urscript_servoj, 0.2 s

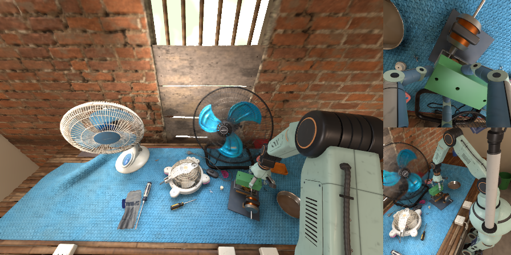R joints 18 38 104 3 32 -91, 464 -153 870, 0 0 -100, 34 94 0, 61, tips 0 -37 141, 34 18 141, -35 19 142. Torso joints 302. Base. Camera 57 211 1569, 80 1 -60, 1 -100 0
servoj([0.3084, 0.6673, 1.8169, 0.0609, 0.5566, -1.5819])
rq_move(146)
set_thumb([0.000, -0.037, 0.141])
set_index([0.034, 0.018, 0.141])
set_middle([-0.035, 0.019, 0.142])
set_torso([0.302])
set_base([0.000, 0.000, 0.0000])

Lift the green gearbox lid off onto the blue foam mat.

servoj([0.3127, 0.6098, 1.8168, 0.0579, 0.6172, -1.5815])
rq_move(173)
set_thumb([0.000, -0.025, 0.137])
set_index([0.015, 0.009, 0.134])
set_middle([-0.015, 0.009, 0.135])
